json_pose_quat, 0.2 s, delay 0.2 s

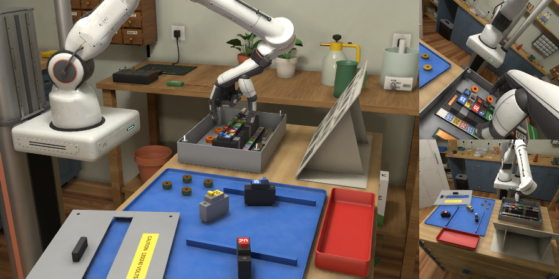R 519 166 117, -1 0 -100, -100 0 1, 62, tips 22 10 177, 21 123 178, 9 62 106, -14 57 94, -30 55 85. Base. Camera 950 -1203 599, -32 87 -36, 94 34 -2
{"arm": {"position": [0.519, 0.166, 0.117], "rotation": [0.005, 0.709, -0.706, -0.002], "gripper": 0.062, "thumb": [0.022, 0.010, 0.177], "index": [0.021, 0.123, 0.178], "middle": [0.009, 0.062, 0.106], "ring": [-0.014, 0.057, 0.094], "little": [-0.030, 0.055, 0.085]}, "base": [0.000, 0.000, 0.000]}

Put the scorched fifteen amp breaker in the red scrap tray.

{"arm": {"position": [0.519, 0.166, 0.104], "thumb": [0.022, 0.009, 0.177], "index": [0.022, 0.123, 0.179], "middle": [0.008, 0.062, 0.105], "ring": [-0.015, 0.057, 0.094]}}
